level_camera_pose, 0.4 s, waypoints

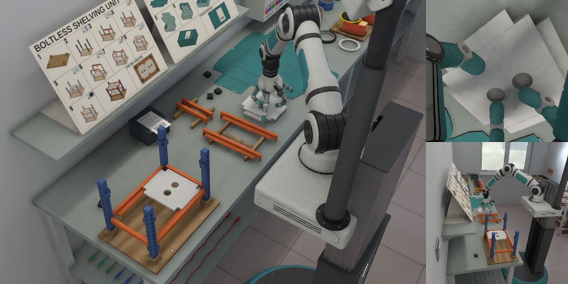R 246 1373 1635, 7 100 -5, -82 9 57, 50, tips 0 -33 134, 113 -37 129, 19 27 134, -19 26 134, -113 -36 129. Base. Camera 1417, 1 70 72, 100 -1 0
R562843659507600495418509557050t500500500i500500500m500500500r500500500l500500500 B500500500

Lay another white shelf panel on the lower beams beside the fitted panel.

R562848659507600495418508557050m499499500
